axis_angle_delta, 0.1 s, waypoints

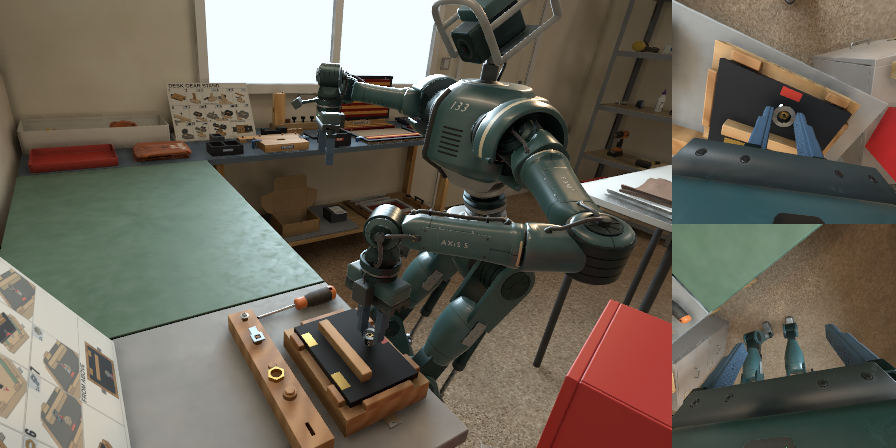R 388 -151 1054, 0 0 -100, 0 -100 0, 110. L 387 392 883, 0 0 -100, -50 87 0, 30. Base. Camera 600 962 1376, -20 -88 -43, -98 19 7

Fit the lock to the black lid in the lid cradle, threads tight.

right position: 0.0 0.0 0.0
left position: 0.0 0.0 -1.8; rotation: 0.79 0.60 -0.07 0.8; gripper: 0.0
base: 0.0 0.0 0.0
